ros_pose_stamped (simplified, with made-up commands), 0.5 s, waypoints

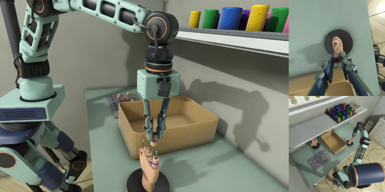R 492 -403 248, 3 1 -100, -99 -17 -3, 19. Base. Camera 377 -792 531, 18 90 -39, 98 -17 6
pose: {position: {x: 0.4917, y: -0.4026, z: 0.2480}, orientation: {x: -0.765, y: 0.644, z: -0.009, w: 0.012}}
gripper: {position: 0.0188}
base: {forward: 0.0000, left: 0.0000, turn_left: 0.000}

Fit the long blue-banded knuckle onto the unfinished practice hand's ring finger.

pose: {position: {x: 0.4925, y: -0.4027, z: 0.1930}, orientation: {x: -0.765, y: 0.644, z: -0.009, w: 0.012}}
gripper: {position: 0.0000}
